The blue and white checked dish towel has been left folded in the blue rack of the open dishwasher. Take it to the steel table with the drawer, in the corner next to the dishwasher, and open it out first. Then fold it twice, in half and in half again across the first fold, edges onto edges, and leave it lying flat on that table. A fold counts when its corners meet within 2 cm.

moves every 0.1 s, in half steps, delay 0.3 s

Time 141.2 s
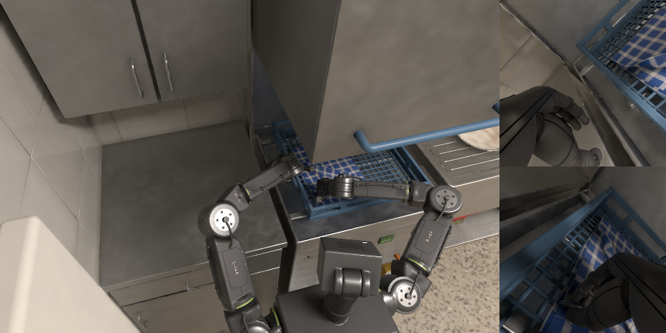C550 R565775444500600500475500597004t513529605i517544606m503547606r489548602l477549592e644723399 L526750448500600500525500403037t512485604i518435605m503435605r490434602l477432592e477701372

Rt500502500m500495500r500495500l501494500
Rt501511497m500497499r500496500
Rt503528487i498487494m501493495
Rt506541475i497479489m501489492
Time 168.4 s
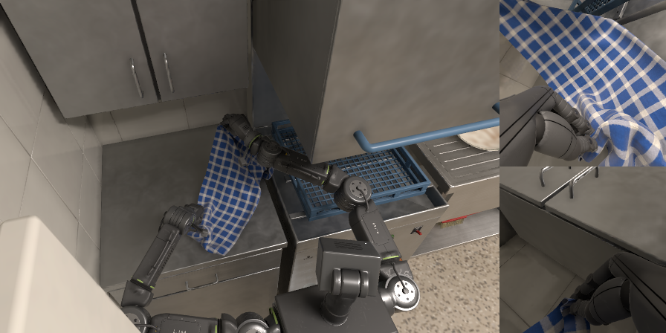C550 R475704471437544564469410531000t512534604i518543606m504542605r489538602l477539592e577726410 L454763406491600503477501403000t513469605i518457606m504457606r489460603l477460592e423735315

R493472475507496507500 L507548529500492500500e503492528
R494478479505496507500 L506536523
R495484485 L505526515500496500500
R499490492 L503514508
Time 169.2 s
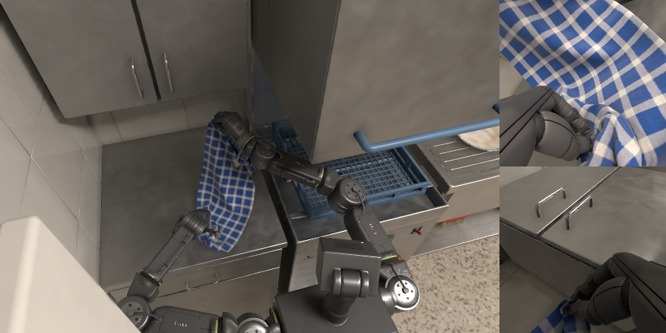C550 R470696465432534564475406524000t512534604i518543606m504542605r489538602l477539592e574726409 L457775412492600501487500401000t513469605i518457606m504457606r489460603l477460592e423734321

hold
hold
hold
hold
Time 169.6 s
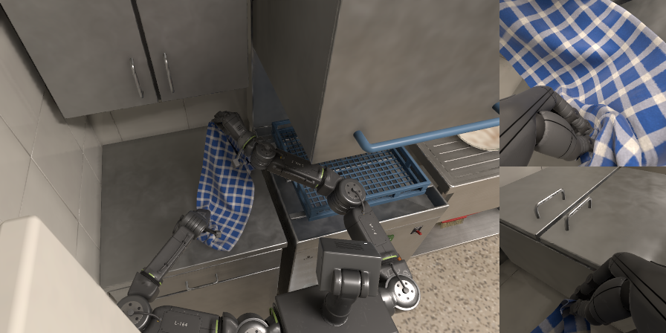C550 R470695465432534565476406523000t512534604i518543606m504542605r489538602l477539592e574727409 L457776412492600501488500401000t513469605i518457606m504457606r489460603l477460592e423734321

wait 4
L500502498
L498494498
L496484496
L493464493
L489444489
L487426487
L487420489500502502500
L489418491
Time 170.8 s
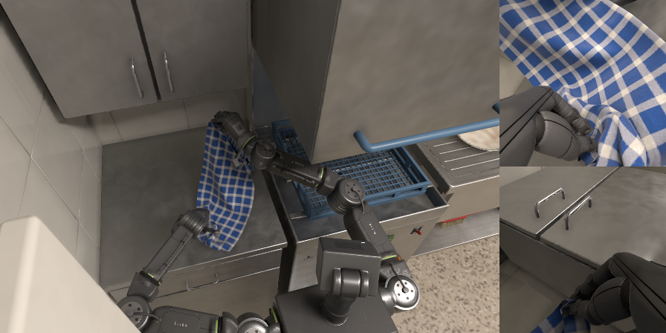C550 R470696465432534565476406523000t512534604i518543606m504542605r489538602l477539592e574727409 L456773411492600501488500401000t513469605i518457606m504457606r489460603l477460592e423734320

L491426493
L492442495
L496460496
L498476498
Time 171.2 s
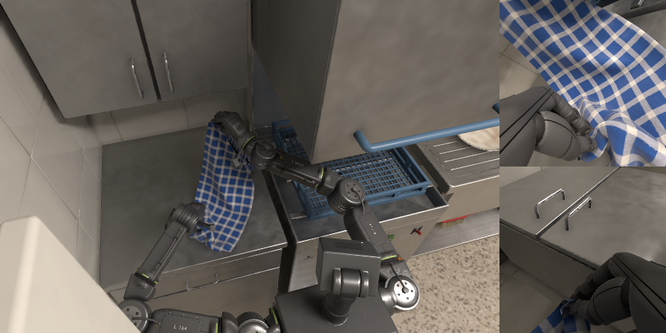C550 R470695465432534565476406523000t512534604i518543606m504542605r489538602l477539592e574727409 L453759410491600501487500401000t513469605i518457606m504457606r489460603l477460592e423731319

hold
hold
hold
hold
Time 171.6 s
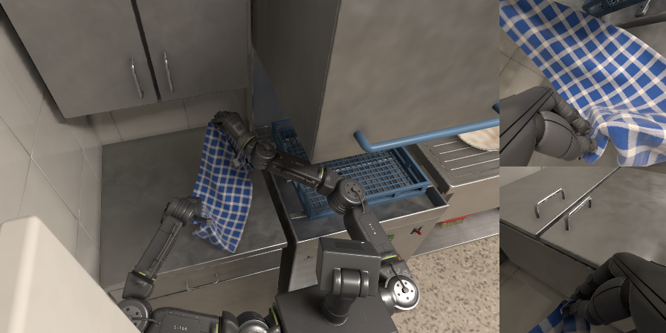C550 R470696465432534565476406523000t512534604i518543606m504542605r489538602l477539592e574727409 L452752409491600501487500401000t513469605i518457606m504457606r489460603l477460592e424729320

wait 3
R502494496 L498504496
R502490496502500502500 L493512493
R503484494506500505500e494498497 L483526490502498500500
R505478492507500507500 L475538487
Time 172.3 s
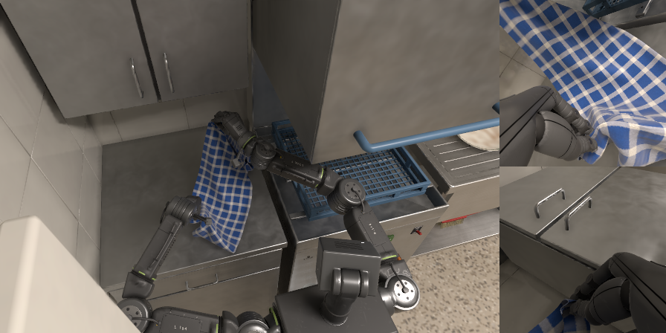C550 R470696465432534565476406523000t512534604i518543606m504542605r489538602l477539592e574727409 L452752409491600501487500401000t513469605i518457606m504457606r489460603l477460592e424729320

R505472492507498507500 L471548487
R505466490509498509500e494494495 L475552493
R505464488509498509500e499488494 L485552506
R506462485509498511500e496490496 L500550522
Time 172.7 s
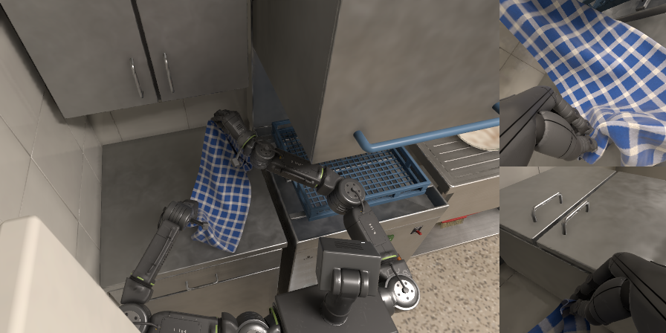C550 R470693464431530565478405521000t512534604i518543606m504542605r489538602l477539592e574726409 L448757408491600502487501401000t513469605i518457606m504457606r489460603l477460592e423732317

R508460483509498511500e498490496 L512544537500500498500
R508460483511498511500e499486494 L519538548
R508460481511496509500e498490496 L520528558499500494500e508482555
R508458481511496509500e496490496 L518520562499500492500
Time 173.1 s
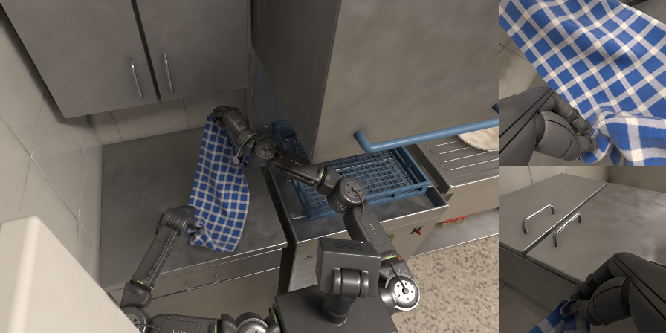C550 R470686462428522566484402515000t512535604i518543606m504542605r489538602l477539592e574724408 L446767411492600501487500401000t513469605i518457606m504457606r489460603l477460592e423735317

R508460481509496511500e496490496 L518514562499500490500
R508464483507498511500 L516512558501500492500
R508472485505498509500 L513508546501500494500
R505480488506498505500e496494496 L511504531500498496500
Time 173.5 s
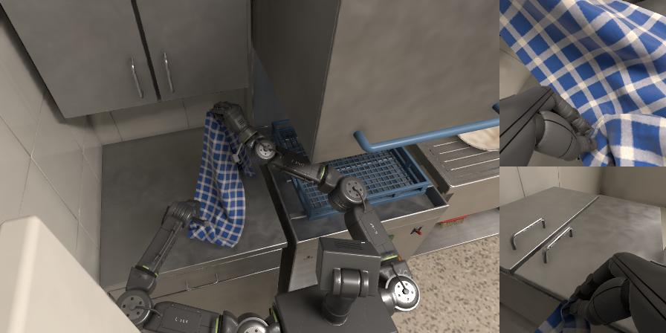C550 R471679460426514566489401509000t512535604i518543606m504542605r489538602l477539592e574721408 L449772421496600500487500401000t513469605i518457606m504457606r489460603l477460592e424732327

R505488492504500502500 L506500517
hold
hold
hold
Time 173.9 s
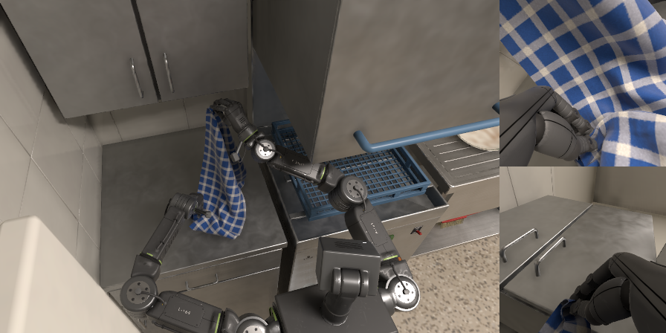C550 R472675458425509565493400506000t512535604i518543606m504542605r489538602l477539592e574720407 L451773428499600500488500401000t513469605i518457606m504457606r489460603l477460592e426731333

hold
hold
hold
hold
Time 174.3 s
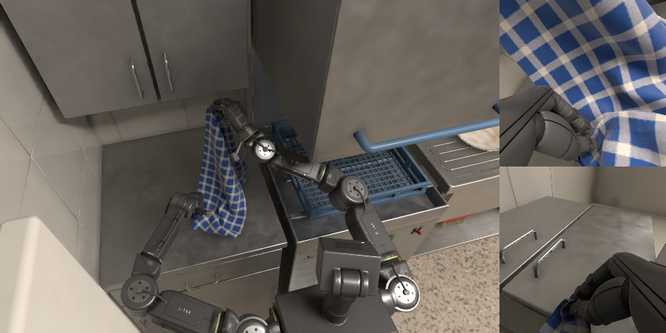C550 R472675458425509566493400506000t512535604i518543606m504542605r489538602l477539592e574720407 L451773428499600500488500401000t513469605i518457606m504457606r489460603l477460592e426731333

hold
hold
hold
hold
hold
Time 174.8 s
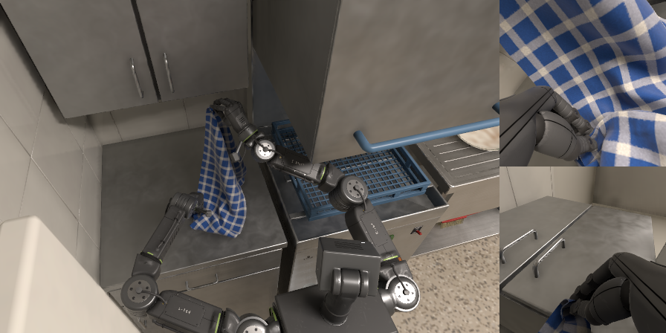C550 R472675458425509566493400506000t512535604i518543606m504542605r489538602l477539592e574720407 L451773428499600500488500401000t513469605i518457606m504457606r489460603l477460592e426731333

hold
R504496496 L502498498500502498500t507458472i497524486m500513492l500499500
Lt504472486i499511495m499502497r499492501l496492502
R504494496 L502496498t501502499i500485502m499485500r498476502l497479503
R505494494502498502500 L500494498t500524500i500471500m499472499r499471500l500472501
R503492494 Lt499530500i499475499m500474499r501478499l502476499
